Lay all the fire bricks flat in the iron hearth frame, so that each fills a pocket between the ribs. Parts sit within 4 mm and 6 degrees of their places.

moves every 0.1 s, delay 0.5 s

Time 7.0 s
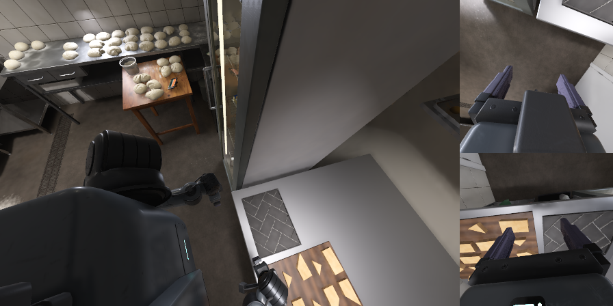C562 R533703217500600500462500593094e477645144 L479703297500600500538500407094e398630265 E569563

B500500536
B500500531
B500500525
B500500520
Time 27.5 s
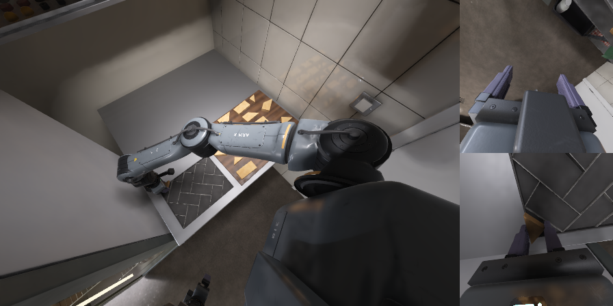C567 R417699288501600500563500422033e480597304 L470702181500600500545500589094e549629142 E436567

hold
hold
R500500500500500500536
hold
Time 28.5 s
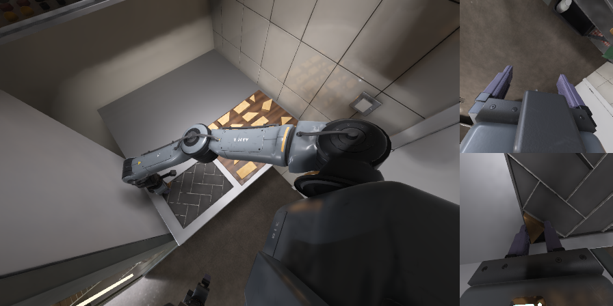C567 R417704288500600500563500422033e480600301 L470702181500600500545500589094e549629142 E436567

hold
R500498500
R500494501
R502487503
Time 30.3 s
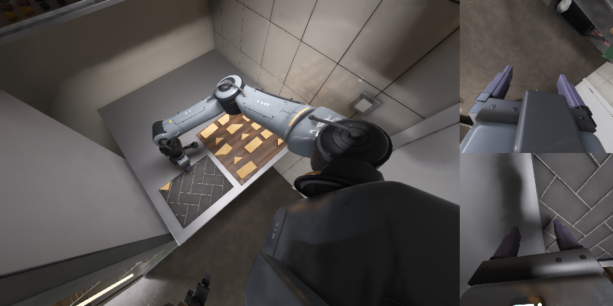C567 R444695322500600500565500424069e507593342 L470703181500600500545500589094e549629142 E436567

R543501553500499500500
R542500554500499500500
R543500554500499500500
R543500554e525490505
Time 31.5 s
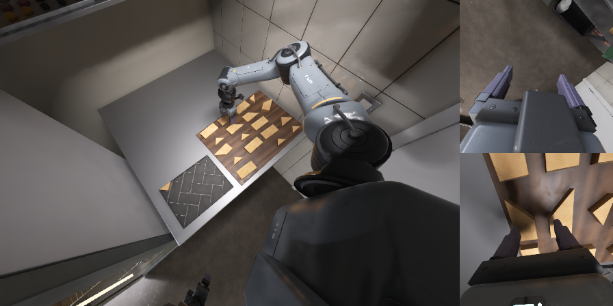C567 R502695392500600499568500427069e553582361 L470703181500600500545500589094e549629142 E436567

R506501508
R502500503
hold
R500500500
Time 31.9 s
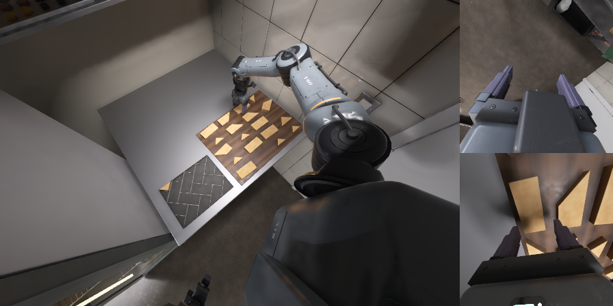C567 R519695413500600500569500427069e553584361 L470703181500600500545500589094e549629142 E436567

hold
hold
R499507501
R498513501
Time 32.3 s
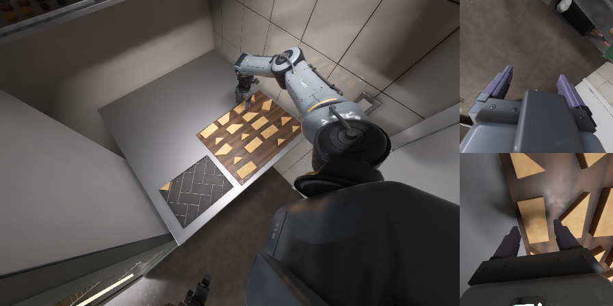C567 R523695418500600500570500428069e550586360 L470703181500600500545500589094e549629142 E436567

R498516500
R500515500
R501509501
R500503501
hold
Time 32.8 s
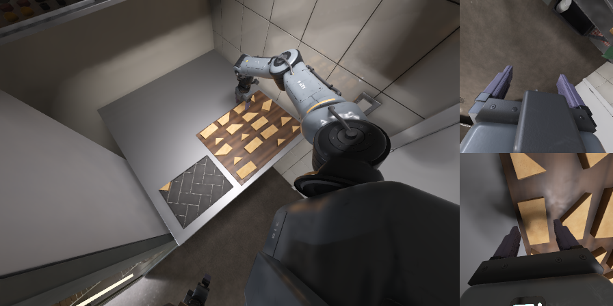C567 R522697418500600500569500428069e549587360 L470703181500600500545500589094e549629142 E436567

hold
R500500499500500500474
hold
hold
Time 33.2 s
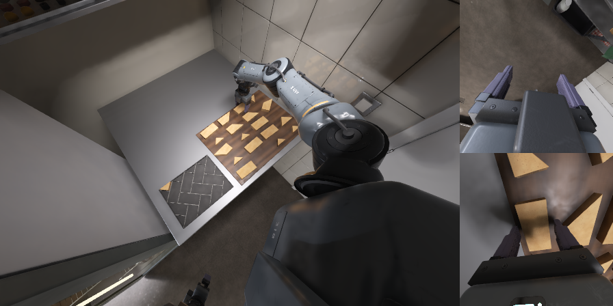C567 R522702418500600500569500428069e544592358 L470703181500600500545500589094e549629142 E436567

hold
hold
hold
hold
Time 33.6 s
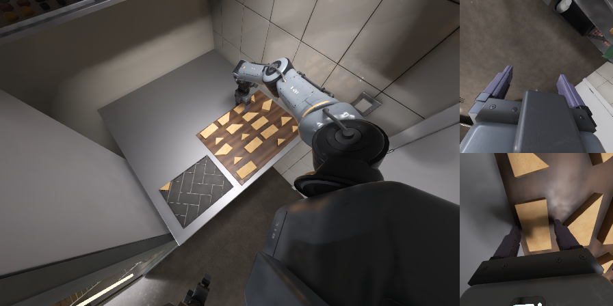C567 R522702418500600500570500428069e544592358 L470703181500600500545500589094e549629142 E436567

R500497500
R500494500
R499486499500499500500
R497479495500497500500
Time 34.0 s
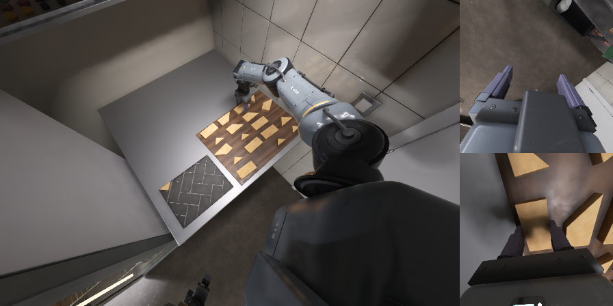C567 R522702418500600500569500428051e544592358 L470703181500600500545500589094e549629142 E436567

R494478486500493500500
R488483474500487500500e525475507
R482490459500480500500
R477496448500475500500
R475499443499472500500
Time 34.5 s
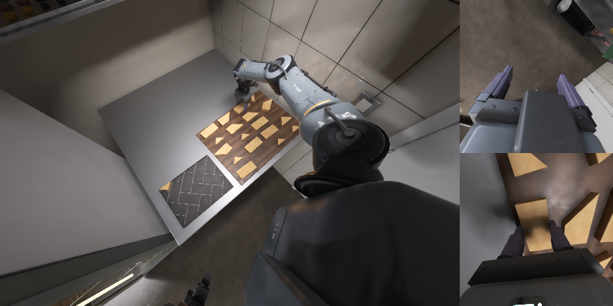C567 R522700417500600500570500429051e547589359 L470703181500600500545500589094e549629142 E436567

R474500440499471500500
R473499440499471500500
R473499440499470500500
R473500440500470500500e484499501
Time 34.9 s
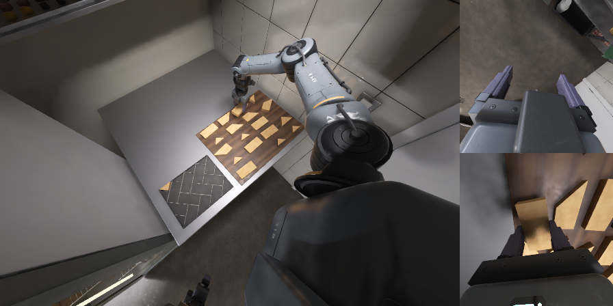C567 R517692407500600501582500443051e558579361 L470703181500600500545500589094e549629142 E436567

R474500440500471500500
R474499440499471500500
R474499440499470500500
R474500440500470500500
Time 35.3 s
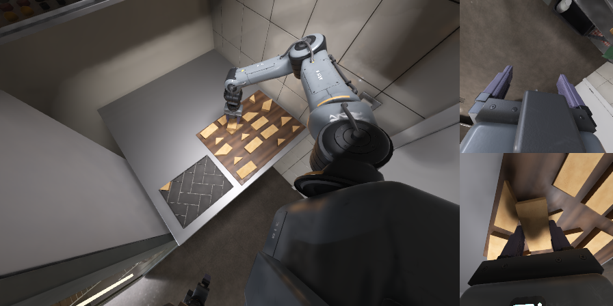C567 R506692381500600501599500483051e561577362 L470702181500600500545500589094e549629142 E436567

R473500440500471500500
R473500440499471500500e454506489
R474499441499471500500
R474499441500471500500
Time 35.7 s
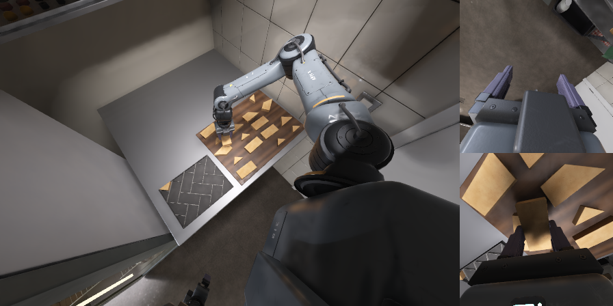C567 R495692358500600501597500523051e552578362 L470702181500600500545500589094e548629141 E436567

R474501441500471500500
R475504442500472500500
R476506446500474500500e453508469
R481507456500478500500e462506471
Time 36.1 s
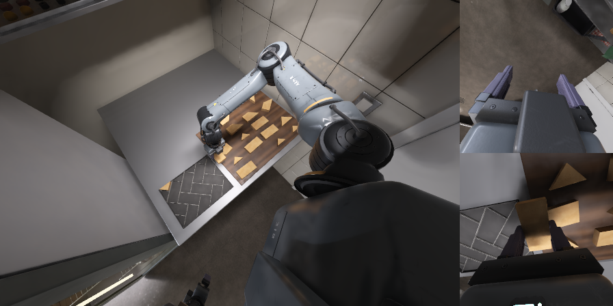C567 R482692328500600500573500568051e535581359 L470702181500600500545500589094e548629142 E436567

R485506468499484501500e474506477
R493504482499491500500
R497502492500495500500
R498500497
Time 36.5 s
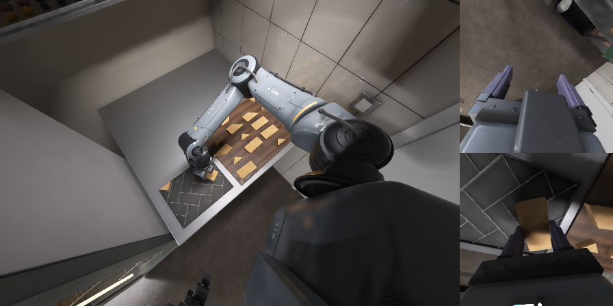C567 R471693306500600500542500591051e513586349 L470703181500600500545500589094e548629142 E436567

hold
hold
hold
hold
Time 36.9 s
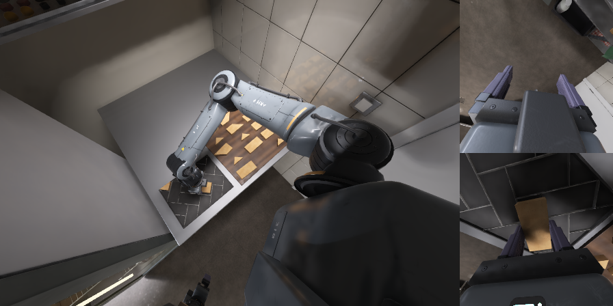C567 R464697287500600500511500599051e500589339 L473703181500600500543500590094e552630143 E436567

R500503500
R500507500
R500510500
R500511500
R500511500
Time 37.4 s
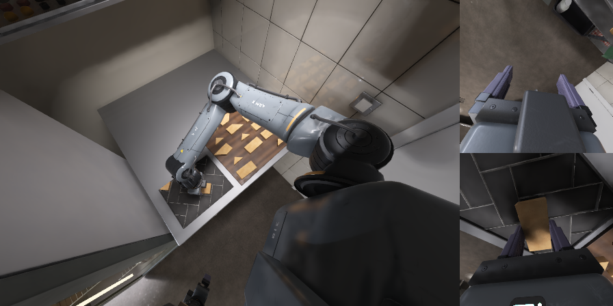C567 R463696287500600500510500599051e499588338 L470702181500600500545500589094e549629142 E436567

R500509500
R500507500
R500504501
R500502500
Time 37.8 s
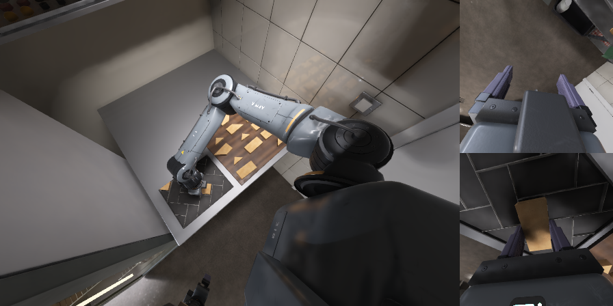C567 R463700287500600500511500599051e499590337 L470702181500600500545500589094e549629142 E436567

hold
hold
hold
R500500500500500500512
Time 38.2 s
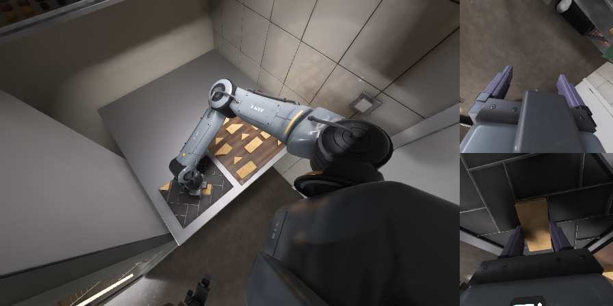C567 R463704287500600500511500599051e499593336 L470702181500600500545500589094e549629142 E436567

hold
hold
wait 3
R500499500
R500497500
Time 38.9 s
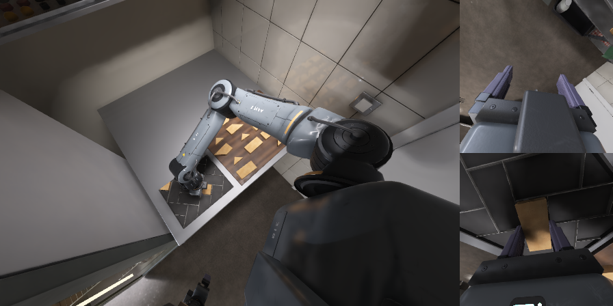C567 R463704287500600500510500599051e499593336 L470702181500600500545500589094e549629142 E436567

R501491501
R502483503500501500500
R505480510500503501500
R509482520500506502500
R516488533500509502500
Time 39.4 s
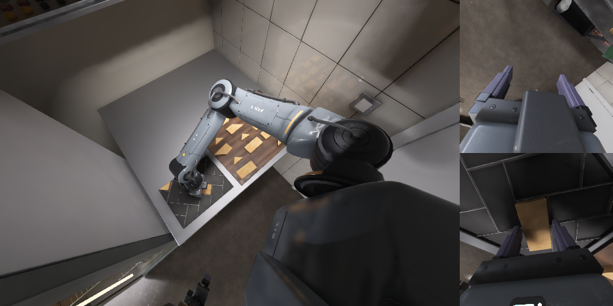C567 R463704287500600500510500599063e499593336 L470702181500600500545500589094e549629142 E436567

R522494544501512502500e537487530
R527499551501514503500
R528500555501515504500
R529501557501515503500
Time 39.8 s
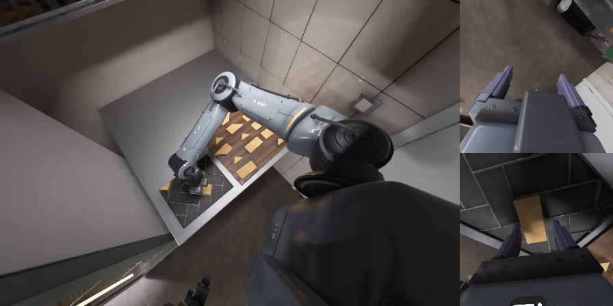C567 R465697289499600500511500599063e501590340 L473703181500600500543500590094e552630143 E436567

R528500557501515503500
R528500556502515503500
R529500556502516503500e550488510
R529500556502516503500e547489506
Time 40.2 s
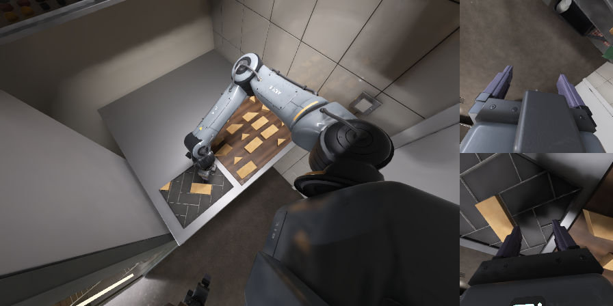C567 R475695309495600502532500595063e518584352 L470703181500600500545500589094e549629142 E436567

R529500557503515503500e545490503
R529500557503515503500e541492500
R528500557503515503500e534493498
R528500557503516503500e531494497
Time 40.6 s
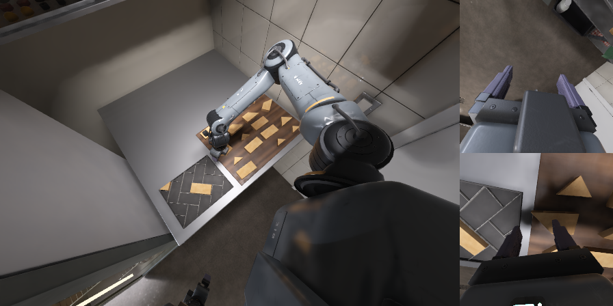C567 R486694331491599505551500586063e542581360 L470703181500600500545500589094e549629142 E436567

R528500556503516503500e524494497
R529500556504515502500
R528500556504515502500
R528500556503516502500
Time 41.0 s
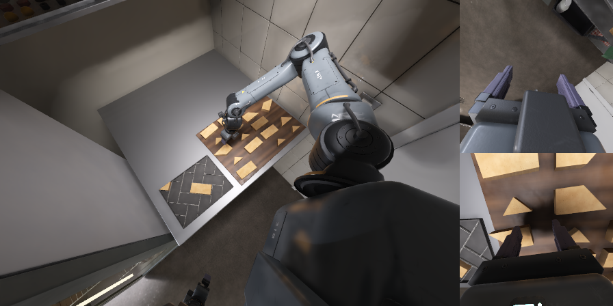C567 R499695356489599511570500572063e562576362 L470703181500600500545500589094e549629142 E436567

R529500557503516502500
R528500557504515501500
R528500556504515501500
R527500554504515501500
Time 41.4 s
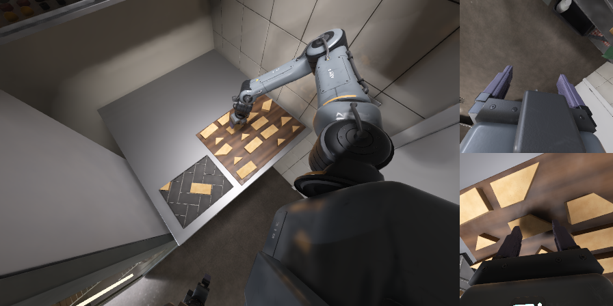C567 R514695384489597520586500551063e573574360 L470703181500600500545500589094e549629142 E436567

R527499553504515501500
R523499547504513500500
R518500536503510500500
R512500524502506500500e486506502
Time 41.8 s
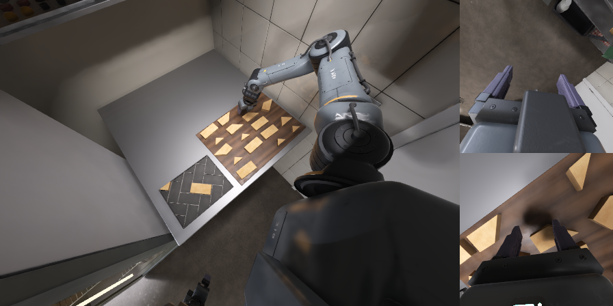C567 R527695409492596527596500529063e575574359 L470703181500600500545500589094e549629142 E436567

R507500513501503500500
R502500506501502500500
hold
hold
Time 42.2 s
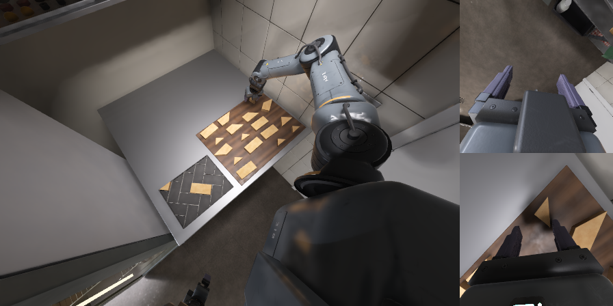C567 R538695431497594533600500508063e570578360 L470703181500600500545500589094e549629142 E436567

hold
hold
hold
R499507500500499500500
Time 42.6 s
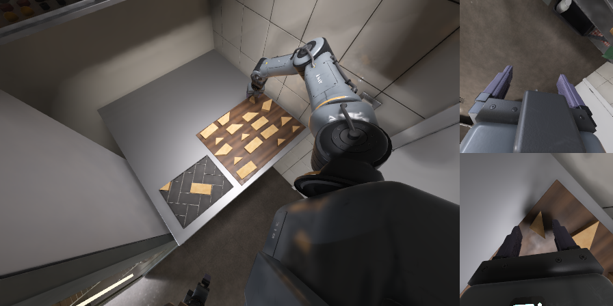C567 R541695436499594534600500503063e566580361 L470703181500600500545500589094e549629142 E436567

R498513501
R498516500
R500515500
R500509500
hold
R500500500
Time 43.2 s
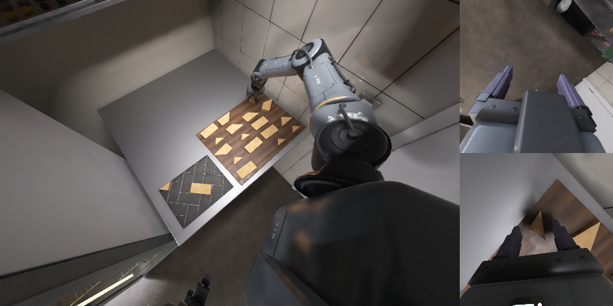C567 R541697436499594534600500504063e565580361 L470703181500600500545500589094e549629142 E436567

hold
R500500500500500500463
hold
hold
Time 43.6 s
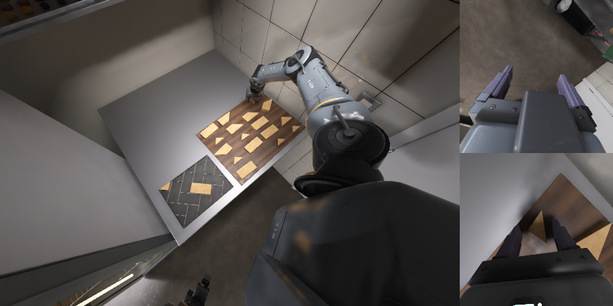C567 R540702436499594534600500504063e562585360 L470703181500600500545500589094e549629142 E436567

hold
hold
hold
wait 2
R500500500500500500492
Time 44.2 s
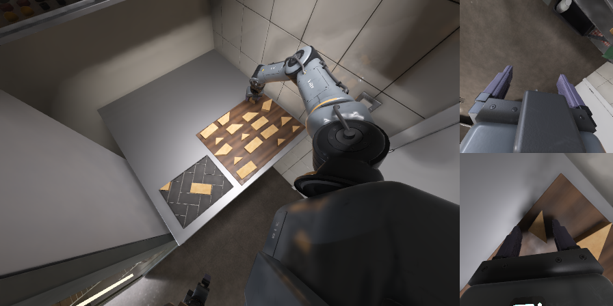C567 R540702436499594534600500504060e562585360 L470703181500600500545500589094e549629142 E436567

R500498500
R500494500
R499486499500499500500
R496480495500497500500
R490480487500494500500
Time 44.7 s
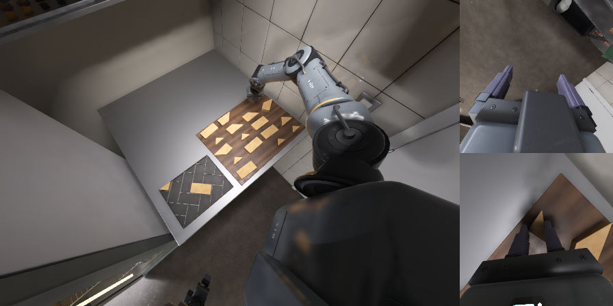C567 R540702436499594534600500504033e562585360 L470703181500600500545500589094e549629142 E436567

R482484477500489500500
R473491465500484500500
R466497456500480500500
R462500451500478500500
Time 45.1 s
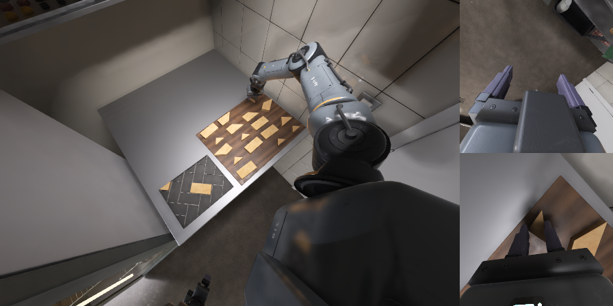C567 R540697435498594534600500505032e564582360 L470703181500600500545500589094e549629142 E436567

R460500450499476500500
R460500449499476500500
R460500448500476500500e495496502
R460500448500476500500e491499502
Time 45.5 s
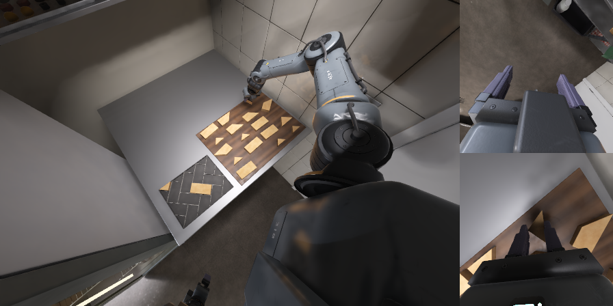C567 R530692423492594534597500525032e573575360 L470703181500600500545500589094e549629142 E436567

R459499449499476501500e486501503
R461501448499476500500e483503503
R460500449500476500500e479504503
R461501448500476500500
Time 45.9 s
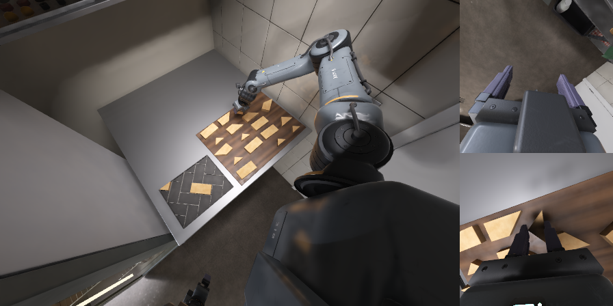C567 R513692401481594529582499557032e576574359 L470703181500600500545500589094e549629142 E436567

R460500448499476500500
R460500449500476500500
R460499449500477500500e462504500
R460500448499477500500
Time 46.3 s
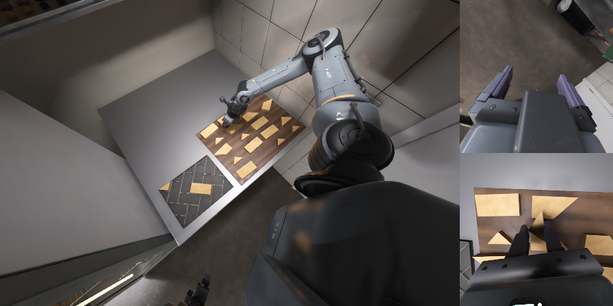C567 R495691379472594520556500583032e570574361 L470702181500600500545500589094e548629142 E436567

R459499449500476500500
R460500449500476500500
R460500449500476500500e452504489
R460500448499476500500e452503486
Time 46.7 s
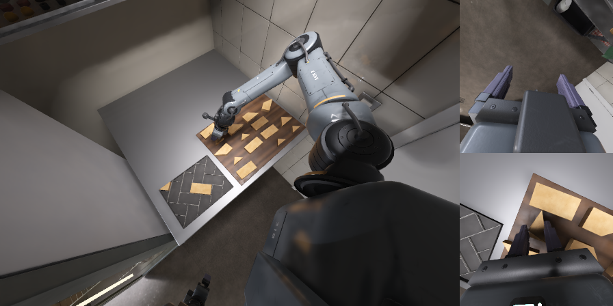C567 R477692356467594508522499598032e558576362 L470703181500600500545500589094e549629142 E436567

R460501449499476500500e450505481
R462504451500477500500e451506477
R464506454500479501500e453506474
R471507462500483501500e463507476
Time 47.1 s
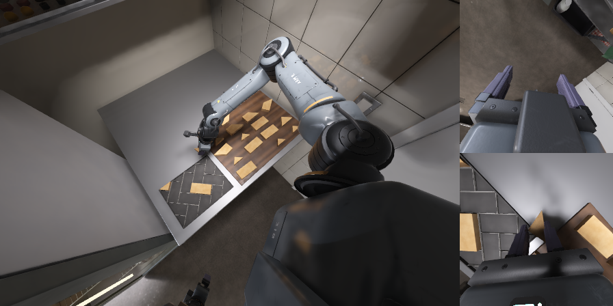C567 R459692334466594496486500599032e539579360 L470702181500600500545500589094e548629142 E436567

R479506471500487500500
R488504483500492500500
R494502493
R498501499500499500500
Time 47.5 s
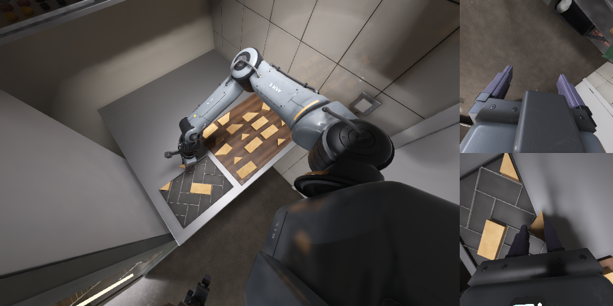C567 R441693312470594483452500588032e517581352 L470703181500600500545500589094e549629142 E436567

hold
hold
R500500500
hold
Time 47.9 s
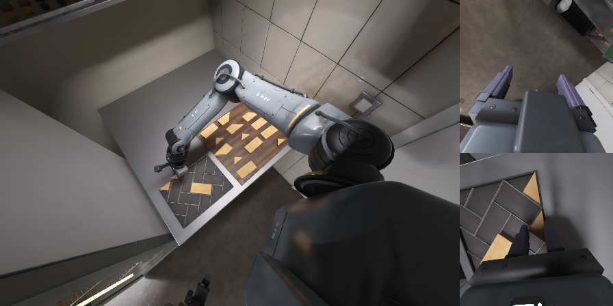C567 R433696299474594478436500577032e503584344 L473703181500600500543500590094e552630143 E436567

hold
R500503500
R501507500
R501511500
R500513500
R500512500
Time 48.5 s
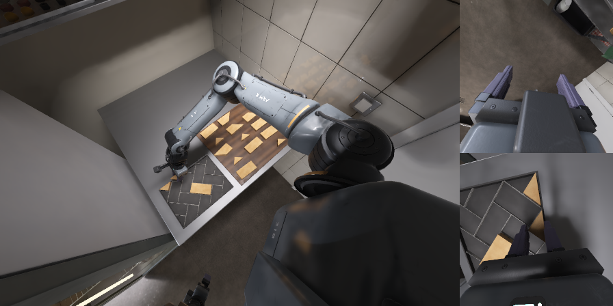C567 R433696301473594479437500578032e503584343 L470703181500600500545500589094e549629142 E436567

R500510500
R500507501
R500505500
hold
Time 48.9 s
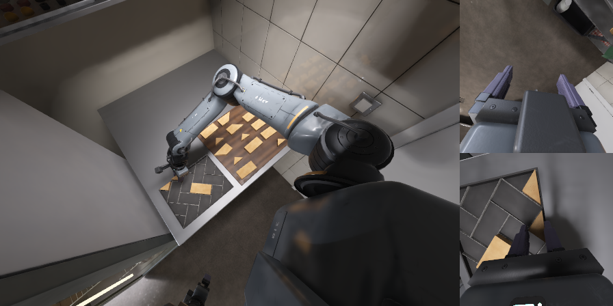C567 R433699301473594479437500578032e503585342 L470703181500600500545500589094e549629142 E436567

hold
hold
R500500500500500500518
hold
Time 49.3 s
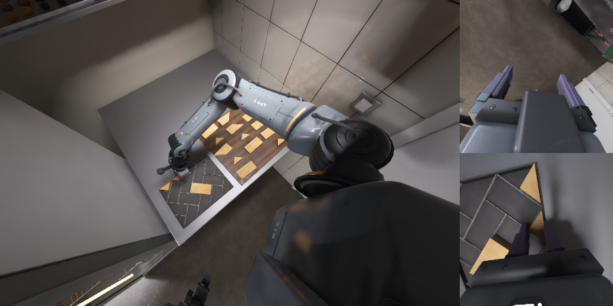C567 R433703301473594478437500578032e502588341 L470703181500600500545500589094e549629142 E436567

hold
hold
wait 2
R500499500
R500497500
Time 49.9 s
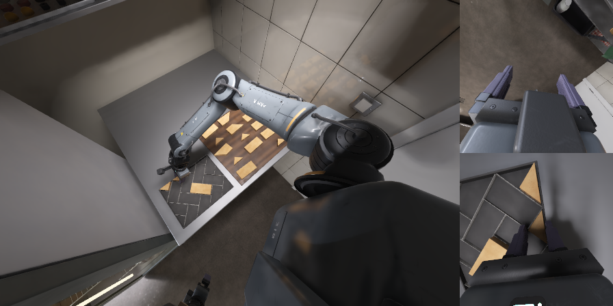C567 R433704301473594478437500578045e502589341 L470703181500600500545500589094e549629142 E436567

R501491501
R503484502
R511482504501500499500
R521484507502500498500
R534489511503500496500
R545494516503500495500
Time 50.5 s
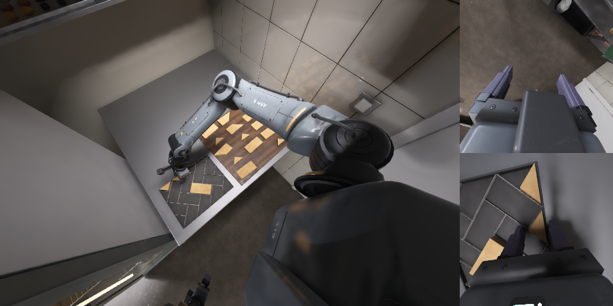C567 R433703301473594478437500578050e502588341 L470703181500600500545500589094e549629142 E436567

R553499519504499495500
R557501520505499494500e535495520
R559501519505499494500e537498518
R559500519505499494500
